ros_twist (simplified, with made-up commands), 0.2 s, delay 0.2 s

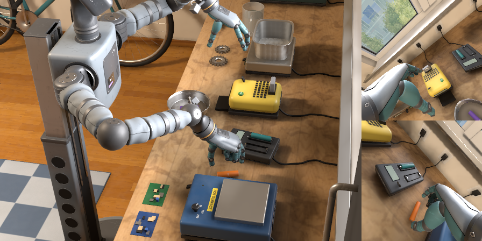R 501 -137 915, 0 1 -100, 95 31 0, 50, tips 15 2 124, 15 91 125, 6 43 74, -10 40 66, -21 39 59. L 443 215 1105, 0 0 -100, -100 0 0, 96, tips 15 12 123, 21 -106 124, 4 -106 125, -13 -107 122, -28 -104 102. Camera 728 -1485 2102, -21 77 -60, 97 23 -5

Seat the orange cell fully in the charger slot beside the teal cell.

right_twist: {linear: {x: 0.003, y: -0.005, z: -0.013}, angular: {x: 0.00, y: 0.00, z: -0.02}}
right_gripper: {position: 0.050}
right_thumb: {thumb_x: 0.000, thumb_y: 0.000, thumb_z: 0.000}
right_index: {index_x: 0.000, index_y: 0.000, index_z: 0.000}
right_middle: {middle_x: 0.000, middle_y: 0.000, middle_z: 0.000}
right_ring: {ring_x: 0.000, ring_y: 0.000, ring_z: 0.000}
right_little: {little_x: 0.000, little_y: 0.000, little_z: 0.000}
left_twist: {linear: {x: 0.000, y: 0.000, z: 0.000}, angular: {x: 0.00, y: 0.00, z: 0.00}}
left_gripper: {position: 0.096}
left_thumb: {thumb_x: 0.000, thumb_y: 0.000, thumb_z: 0.000}
left_index: {index_x: 0.000, index_y: 0.000, index_z: 0.000}
left_middle: {middle_x: 0.000, middle_y: 0.000, middle_z: 0.000}
left_ring: {ring_x: 0.000, ring_y: 0.000, ring_z: 0.000}
left_little: {little_x: 0.000, little_y: 0.000, little_z: 0.000}
